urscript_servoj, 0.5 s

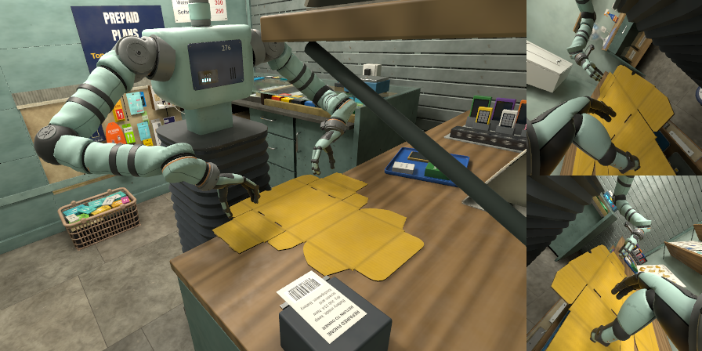R joints 24 58 -41 110 105 -53 -44, 383 -160 913, 17 20 -97, 8 97 21, 60, tips 13 2 105, 18 75 105, 4 75 105. L joints 15 47 -28 114 92 -69 -35, 378 157 911, 23 -11 -97, -7 99 -13, 69, tips 13 1 104, 18 -80 105, 4 -81 105. Torso joints 337. Base. Camera 955 -521 1311, -72 55 -43, 63 78 -6
servoj([0.4199, 1.0083, -0.7188, 1.9166, 1.8366, -0.9175, -0.7736]) # right
rq_move(64) # right
set_thumb([0.013, 0.002, 0.105]) # right
set_index([0.018, 0.075, 0.105]) # right
set_middle([0.004, 0.075, 0.105]) # right
servoj([0.2662, 0.8141, -0.4873, 1.9936, 1.6049, -1.2066, -0.6119]) # left
rq_move(36) # left
set_thumb([0.013, 0.001, 0.104]) # left
set_index([0.018, -0.080, 0.105]) # left
set_middle([0.004, -0.081, 0.105]) # left
set_torso([0.337])
set_base([0.000, 0.000, 0.0000])

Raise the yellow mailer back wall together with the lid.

servoj([0.4260, 0.9691, -0.6456, 1.6886, 2.1550, -0.9437, -0.7752]) # right
rq_move(193) # right
set_thumb([0.013, 0.023, 0.105]) # right
set_index([0.018, 0.052, 0.105]) # right
set_middle([0.004, 0.052, 0.105]) # right
servoj([0.2093, 0.6387, -0.5314, 2.1210, 1.0541, -1.2998, -0.0259]) # left
rq_move(37) # left
set_middle([0.003, -0.081, 0.105]) # left
set_base([0.000, 0.000, -0.0001])
